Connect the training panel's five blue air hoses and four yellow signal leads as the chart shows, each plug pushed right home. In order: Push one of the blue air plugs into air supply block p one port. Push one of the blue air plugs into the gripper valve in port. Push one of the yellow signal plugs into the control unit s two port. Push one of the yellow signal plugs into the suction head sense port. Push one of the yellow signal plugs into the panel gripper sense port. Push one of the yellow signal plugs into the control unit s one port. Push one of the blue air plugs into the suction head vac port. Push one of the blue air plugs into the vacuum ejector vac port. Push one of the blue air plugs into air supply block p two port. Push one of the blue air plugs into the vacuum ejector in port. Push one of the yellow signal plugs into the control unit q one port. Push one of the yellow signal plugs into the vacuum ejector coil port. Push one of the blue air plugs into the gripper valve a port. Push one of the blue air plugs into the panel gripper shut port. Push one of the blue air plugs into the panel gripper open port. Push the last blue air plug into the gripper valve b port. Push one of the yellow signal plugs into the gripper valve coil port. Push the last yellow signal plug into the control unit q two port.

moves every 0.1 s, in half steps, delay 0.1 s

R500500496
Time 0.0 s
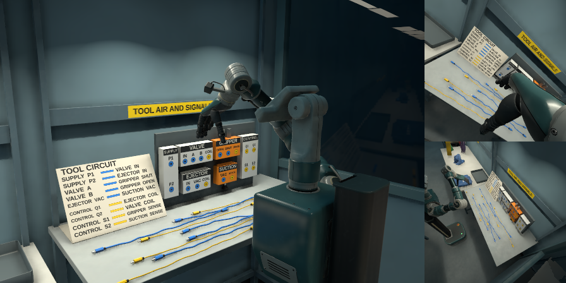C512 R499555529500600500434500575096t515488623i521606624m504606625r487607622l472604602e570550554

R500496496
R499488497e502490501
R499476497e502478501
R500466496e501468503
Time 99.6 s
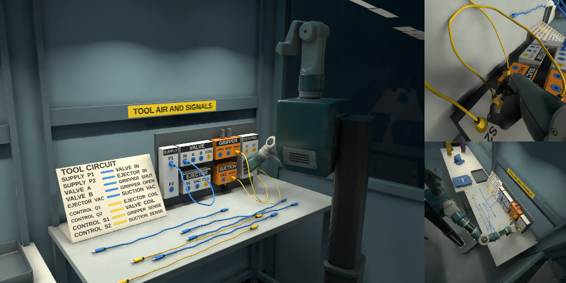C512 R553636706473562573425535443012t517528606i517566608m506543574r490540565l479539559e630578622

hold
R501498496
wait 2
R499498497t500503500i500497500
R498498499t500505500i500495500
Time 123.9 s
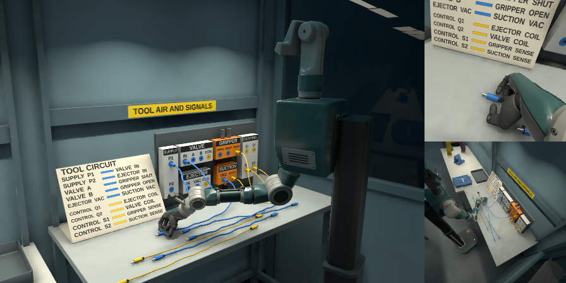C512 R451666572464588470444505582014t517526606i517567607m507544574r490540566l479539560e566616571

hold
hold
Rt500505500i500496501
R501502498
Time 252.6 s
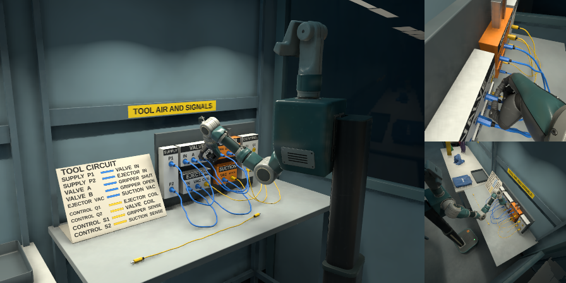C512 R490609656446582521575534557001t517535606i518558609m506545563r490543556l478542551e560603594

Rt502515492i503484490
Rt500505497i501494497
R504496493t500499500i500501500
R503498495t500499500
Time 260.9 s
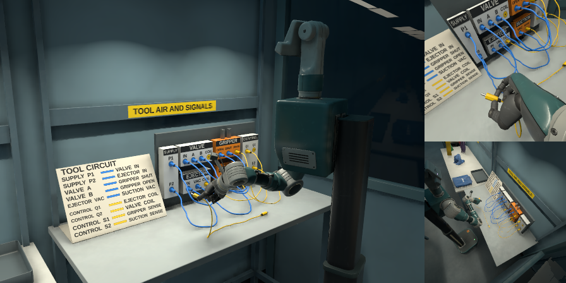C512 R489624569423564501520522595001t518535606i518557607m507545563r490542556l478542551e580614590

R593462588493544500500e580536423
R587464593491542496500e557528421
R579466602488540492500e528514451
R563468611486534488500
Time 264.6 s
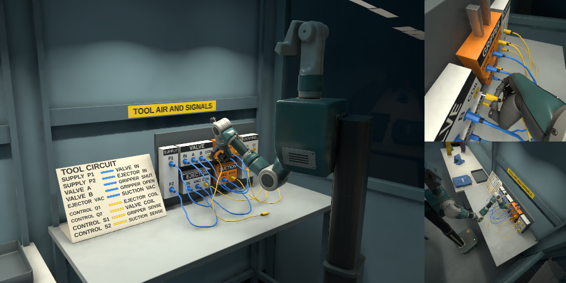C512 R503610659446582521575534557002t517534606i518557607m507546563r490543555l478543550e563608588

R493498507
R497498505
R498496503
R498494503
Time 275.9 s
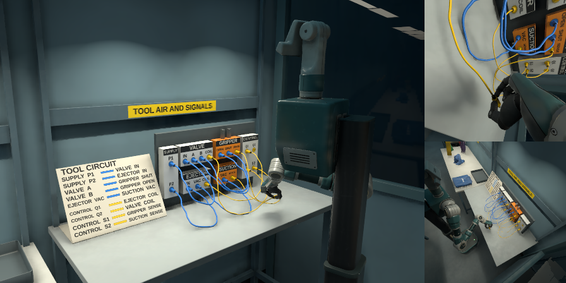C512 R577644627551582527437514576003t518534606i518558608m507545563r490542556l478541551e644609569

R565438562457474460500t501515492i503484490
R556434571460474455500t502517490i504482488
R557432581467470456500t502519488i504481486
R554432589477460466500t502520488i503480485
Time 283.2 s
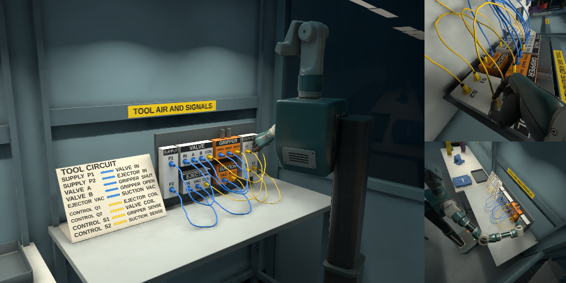C512 R562609715465567566420516442003t518534607i518558609m507546563r490543556l478542550e627578623

Rt502519488i505479484
hold
hold
hold
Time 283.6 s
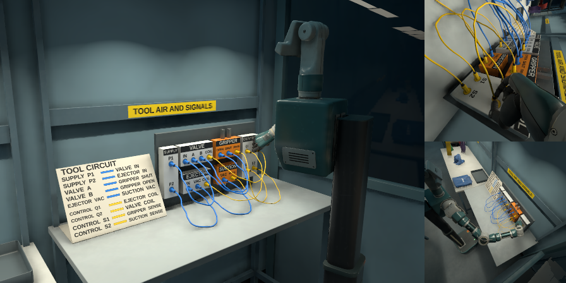C512 R562610714465567566420516442002t517534607i518558609m507546563r490543556l478542550e628578623

hold
hold
hold
R504498493t502515492i504483488
R503498495t501506497i502493496
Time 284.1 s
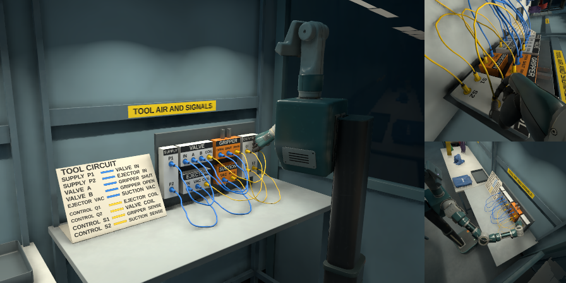C512 R563610714465567566420516442002t517535606i518557609m507546563r490543556l478542550e628578623

Rt500499500i500501500
R502496494
R510484485t500498500i499502500
R522470471t500497499
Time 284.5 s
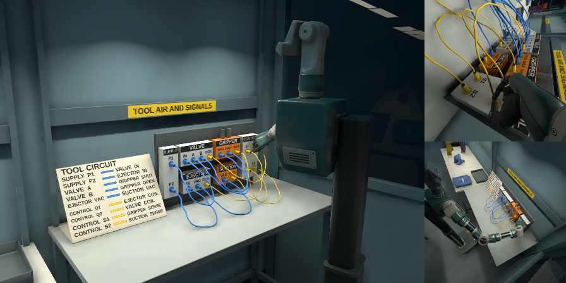C512 R563609714465567566420516442004t516533607i518559609m507546563r490543556l478542550e627578623

R537466455t500495500i499505499m500500501r500499501l500499501
R547470440499500502500t500493500i499508499m500499505r500498503l500498503
R555480428t500496500m500499506r500497504l501497504
R559488422t501499500m500500506r500499506l501499504
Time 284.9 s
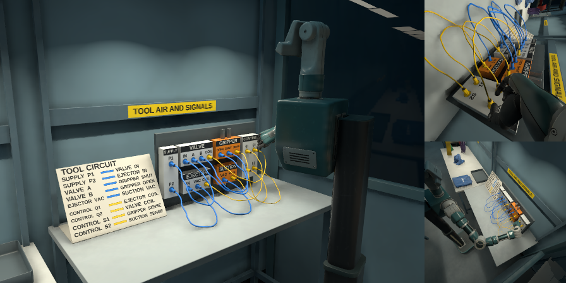C512 R570603706465567566420516442012t516528606i517564608m507545564r490542557l478541552e639576618

R561494418t501500500m500500506r500499505
R561494418m500499505r500499503l500500502
R559494426r500500502l500500502
R552494436498502499500r500500502
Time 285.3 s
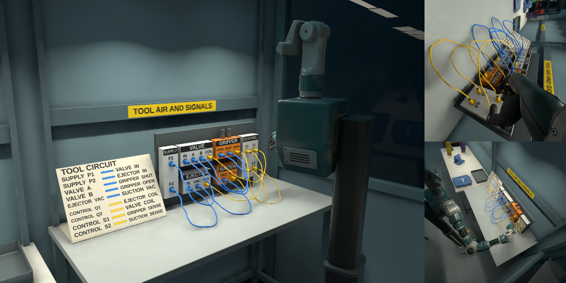C512 R582601689465566566420516442015t517526606i517568608m507544573r490540563l478540556e652583603

R536496452l501500502e523512458
R522500467r500500502
R509500482
Rl500500501
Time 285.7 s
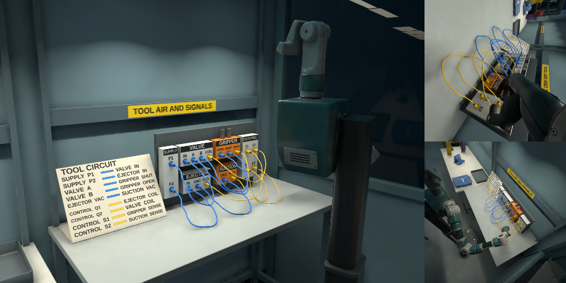C512 R591601679465567566420516442015t517526606i517568608m507544574r490540566l479540558e657586593

hold
R499500497
hold
hold
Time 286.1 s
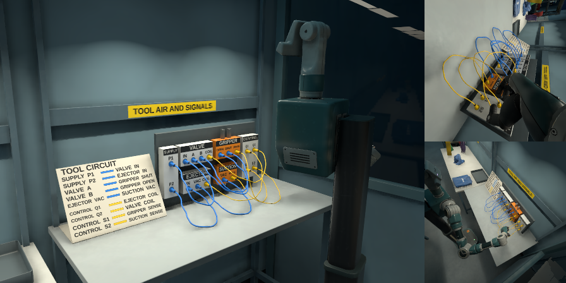C512 R591601678466567566420516442015t517526606i517568608m507544574r490540566l479540559e657587593

hold
hold
hold
hold
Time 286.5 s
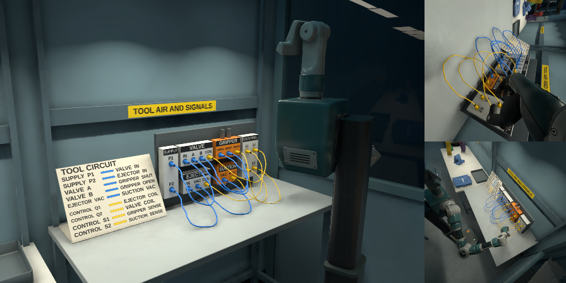C512 R591601678465567566420515442015t517526606i517568608m507544574r490540566l479540559e658587593

hold
hold
hold
hold
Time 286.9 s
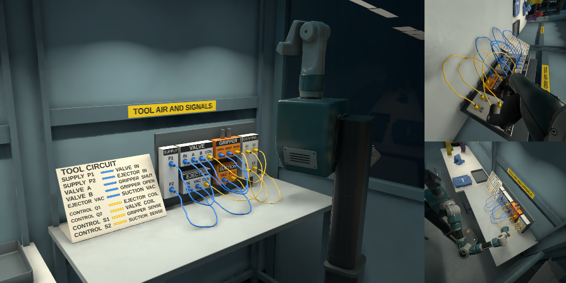C512 R591601678465567566420515442015t517526606i517568608m507544574r490540566l479540559e658587593

done
